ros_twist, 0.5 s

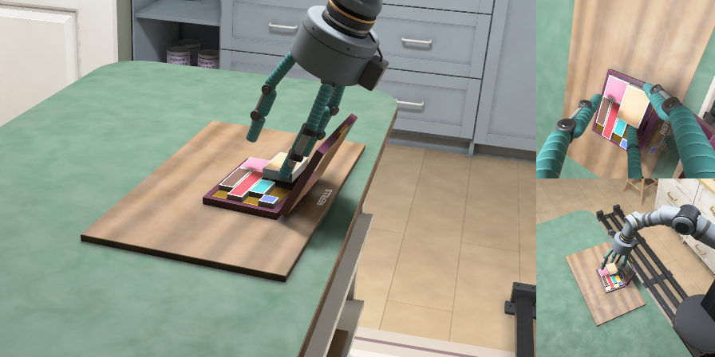R 568 -341 62, 37 -6 -93, -57 -80 -18, 76. Camera 342 705 494, 21 -89 -41, -97 -25 4

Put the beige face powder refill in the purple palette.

twist: {linear: {x: 0.002, y: 0.001, z: -0.014}, angular: {x: 0.00, y: 0.00, z: 0.00}}
gripper: {position: 0.073}
